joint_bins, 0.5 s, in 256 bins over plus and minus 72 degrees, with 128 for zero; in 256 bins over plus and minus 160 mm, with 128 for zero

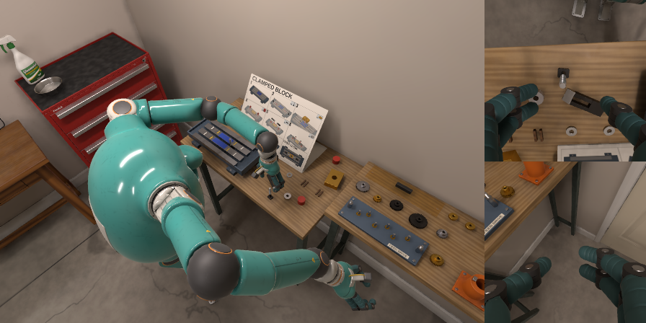R joints 32 130 -66 117 44 -26 -168, 334 -668 174, 48 -47 -74, -70 -71 0, 30, tips 0 -24 145, 12 23 147, -12 23 147. L joints 92 2 -67 73 75 -95 1, 382 -168 106, 0 0 -100, -9 100 0, 70, tips 0 48 146, 12 -38 147, -12 -38 147. Torso joints 476. Base. Camera 5 -710 1066, 28 56 -78, 82 -56 -11

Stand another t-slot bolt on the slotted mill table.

128 128 128 128 128 128 128 62 128 128 128 128 128 128 128 128 128 127 127 127 125 128 129 127 72 128 115 128 128 136 128 128 136 128 128 128 128 128
